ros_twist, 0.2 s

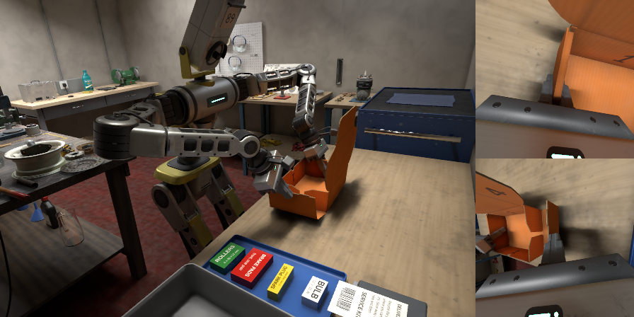R 445 -152 105, 32 48 -82, 19 -88 -44, 0. L 453 187 27, 48 1 -88, 1 -100 0, 9. Base. Camera 743 -816 508, -53 76 -37, 83 55 -6

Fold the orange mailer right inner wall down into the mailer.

right_twist: {linear: {x: 0.042, y: 0.125, z: 0.012}, angular: {x: 0.36, y: -0.03, z: 0.12}}
right_gripper: {position: 0.039}
left_twist: {linear: {x: 0.000, y: 0.000, z: 0.000}, angular: {x: 0.00, y: 0.00, z: 0.00}}
left_gripper: {position: 0.006}
cmd_vel: {linear: {x: 0.000, y: 0.000}, angular: {z: 0.00}}
